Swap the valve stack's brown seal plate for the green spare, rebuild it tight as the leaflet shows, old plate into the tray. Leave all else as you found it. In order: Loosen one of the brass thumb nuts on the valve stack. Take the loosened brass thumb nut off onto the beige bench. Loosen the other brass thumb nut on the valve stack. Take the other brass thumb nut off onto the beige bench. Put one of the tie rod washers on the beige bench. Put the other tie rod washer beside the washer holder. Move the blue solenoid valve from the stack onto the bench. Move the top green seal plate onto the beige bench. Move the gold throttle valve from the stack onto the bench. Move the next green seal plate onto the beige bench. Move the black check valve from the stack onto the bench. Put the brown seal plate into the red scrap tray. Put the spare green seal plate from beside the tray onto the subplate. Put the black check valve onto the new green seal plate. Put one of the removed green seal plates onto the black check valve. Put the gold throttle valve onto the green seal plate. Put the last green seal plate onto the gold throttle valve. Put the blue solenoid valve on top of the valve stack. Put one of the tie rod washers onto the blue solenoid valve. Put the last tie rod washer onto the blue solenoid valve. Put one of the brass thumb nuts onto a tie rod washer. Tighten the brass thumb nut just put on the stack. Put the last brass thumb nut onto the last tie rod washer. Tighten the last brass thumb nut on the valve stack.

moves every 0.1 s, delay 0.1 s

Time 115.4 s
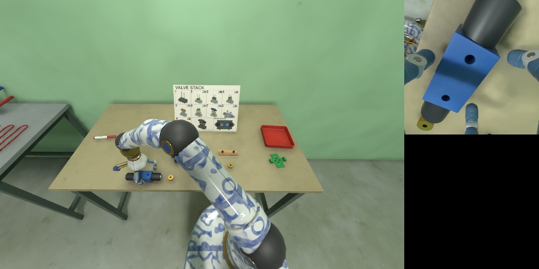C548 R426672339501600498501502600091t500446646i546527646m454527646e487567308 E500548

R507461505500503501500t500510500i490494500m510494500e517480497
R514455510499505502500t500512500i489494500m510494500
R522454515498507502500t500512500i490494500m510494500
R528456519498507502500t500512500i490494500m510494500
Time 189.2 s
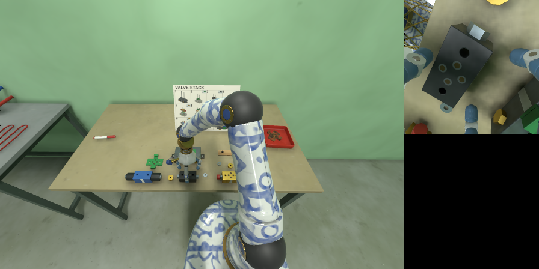C548 R483674340500598479502521598097t500443647i548528647m451528647e523552316 E500548

hold
R501500500
Rt500504500i498499500m502499500
R500500500t500509500i493496500m507496500
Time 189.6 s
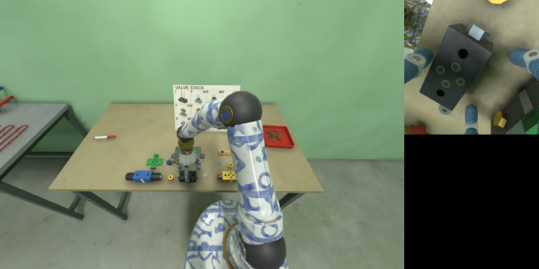C548 R483674341500598479502521598097t500443647i548528647m451528647e523553316 E500548

Rt500512500i490494500m510495500
Rt500501500i490494500m510494500
Rt500496500i490494500m510494500
Ri490494500m510494500
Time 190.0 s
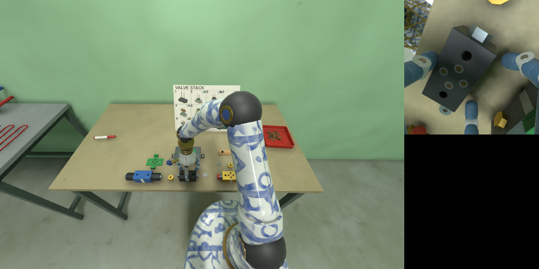C548 R483674340500598479502521598078t500450647i539523647m460523647e523553316 E500548

Ri489494500m511494500
Ri489494500m511494500
Ri489493500m511494500
Ri489493500m511494500
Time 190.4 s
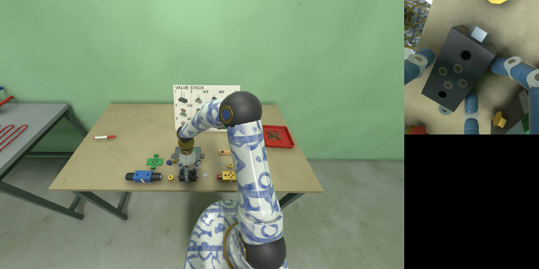C548 R483674341500598479502521598063t500445647i527516647m472516647e523553316 E500548

Rt500505499i496497498m504498498
Rt500517498i486492493m514492493
Rt500504500i497498500m504498500
Rm501499501
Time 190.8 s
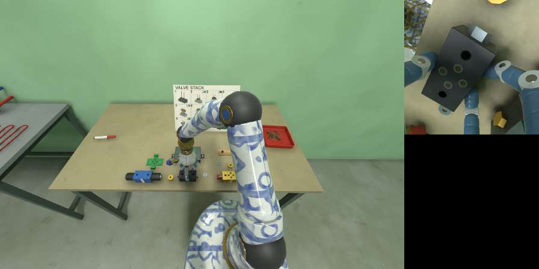C548 R483674340500598479502521598043t500451646i516511644m483511644e523553316 E500548

Rt500502500i503500502m497500502
Rt500516498i489492493m510493494
Rt500528494i476485483m523485484
Rt500535490i470481475m530481476
Ri476482479m524482480
